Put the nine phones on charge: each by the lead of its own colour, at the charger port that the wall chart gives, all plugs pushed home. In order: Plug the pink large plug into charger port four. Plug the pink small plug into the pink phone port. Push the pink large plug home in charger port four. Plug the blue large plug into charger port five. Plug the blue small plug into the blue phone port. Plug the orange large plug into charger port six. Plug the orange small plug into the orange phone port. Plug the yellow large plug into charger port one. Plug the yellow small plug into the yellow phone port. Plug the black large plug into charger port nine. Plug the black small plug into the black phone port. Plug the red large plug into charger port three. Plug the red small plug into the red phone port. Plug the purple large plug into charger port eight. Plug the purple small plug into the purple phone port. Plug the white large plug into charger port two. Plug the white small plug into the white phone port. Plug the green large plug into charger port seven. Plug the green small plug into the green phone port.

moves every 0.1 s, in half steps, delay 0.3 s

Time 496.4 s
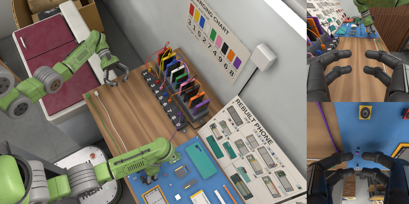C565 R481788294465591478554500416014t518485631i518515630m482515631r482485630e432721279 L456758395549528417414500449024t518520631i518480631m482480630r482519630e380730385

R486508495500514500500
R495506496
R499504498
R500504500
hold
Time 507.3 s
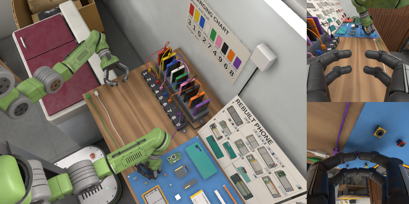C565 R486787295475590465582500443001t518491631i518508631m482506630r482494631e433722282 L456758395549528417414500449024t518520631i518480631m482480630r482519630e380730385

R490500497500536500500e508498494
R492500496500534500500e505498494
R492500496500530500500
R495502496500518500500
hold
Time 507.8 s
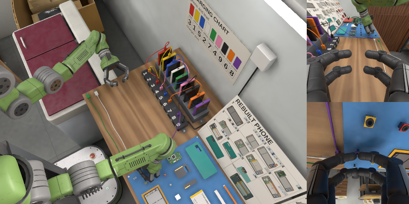C565 R483787295465590475559500419001t518491631i518508631m482506630r482494631e435720281 L456758395549528417414500449024t518520631i518480631m482480630r482519630e380730385

R497502500
hold
hold
hold
R499500498
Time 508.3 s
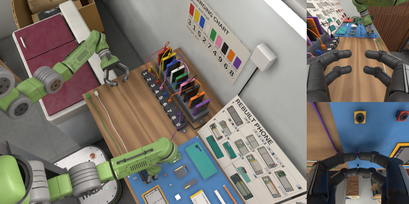C565 R483788295463590479549500413001t518491631i518508631m482506630r482494631e435719280 L456758395549528417414500449024t518520631i518480631m482480630r482519630e380730385

hold
R500500497
R500500497
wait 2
Rt500501499i500498499m500499499r500501499
Rt501500500i500499500m500499500r500501500
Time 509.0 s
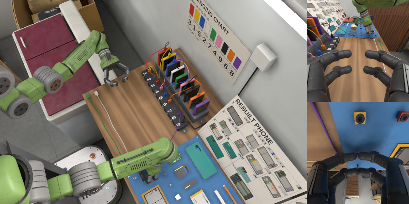C565 R483788295463590478550500413001t518491631i518508631m482506630r482494631e435720280 L456758395549528417414500449024t518520631i518480631m482480630r482519630e380730385

Rt500499500i500501500m500501500r500499500
Rt500498500i500502500m500502500r500498500
Rt500497500i500503500m500503500r500497500
Rt500496500i500504500m500504500r500496500
Rt500492500i500509500m500509500r500491500
Rt500494500m500509500r500491500
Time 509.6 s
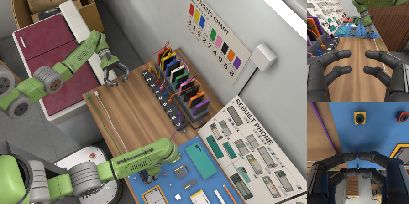C565 R483788295463590478550500413003t518490631i518509631m482508631r482492631e435720280 L456758395549528417414500449024t518520631i518480631m482480630r482519630e380730385

hold
Rr500497500
hold
hold
hold
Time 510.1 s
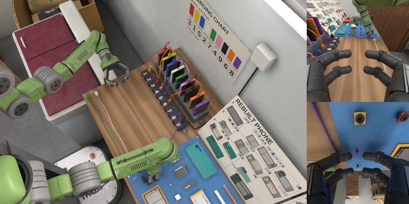C565 R483788295463590478549500413020t518482631i518518631m482517631r482482631e435720280 L456758395549528417414500449024t518520631i518480631m482480630r482519630e380730385

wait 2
R499496498
R499492498
R499488498
R497488500
R497486500e500500500
R499488498e500502500
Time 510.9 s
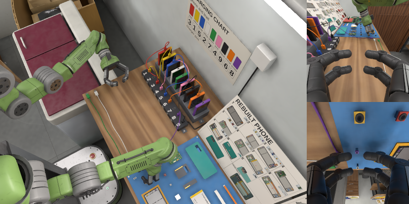C565 R483787295463590478550500413020t518482631i518518631m482518631r482482631e435719280 L456758395549528417414500449024t518520631i518480631m482480630r482519630e380730385

Re503500500
hold
hold
R486500505502500499500
R472500513502498496500
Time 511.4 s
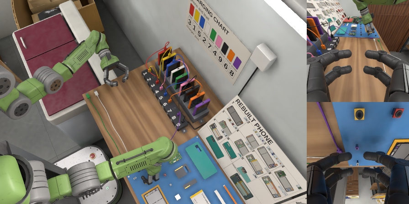C565 R483785295463590478550500413020t518482631i518518631m482518631r482482631e435718280 L456758395549528417414500449024t518520631i518480631m482480630r482519630e380730385

R460500517504496495500e462514493 Le501498502
R456500518504496495500e460520490 Le501496502
R459502519502498496500
R468502514503498498500
R483500508
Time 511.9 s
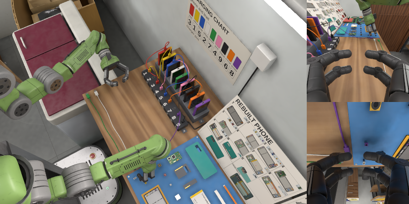C565 R476785298467592480551500414020t518482631i518518631m482518631r482482631e427721278 L456758395549528417414500449024t518520631i518480631m482480630r482519630e380730385

R494500502
hold
hold
R498510497
R496518498
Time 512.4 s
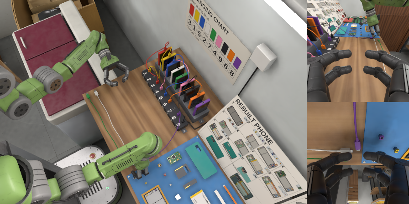C565 R472785301468593480552500415020t518482631i518518631m482518631r482482631e423722278 L456758395549528417414500449024t518520631i518480631m482480630r482519630e380730385

R497520500
R498520501
R496514505
R493508508
R494506505
